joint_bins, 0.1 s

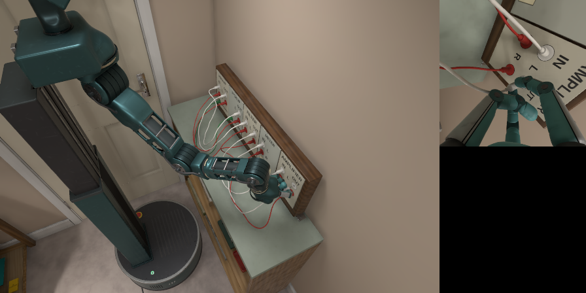R joints 48 39 77 8 -109 -46, 538 -367 1029, 77 1 -64, 64 1 77, 21, tips 0 29 106, 11 6 152, -12 7 153. Torso joints 760. Base. Camera 151 -727 1864, 23 59 -77, 92 -39 -2

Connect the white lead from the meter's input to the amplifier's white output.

127 128 127 129 129 131 10 128 128 128 128 128 128 128 128 128 128 128 128 128
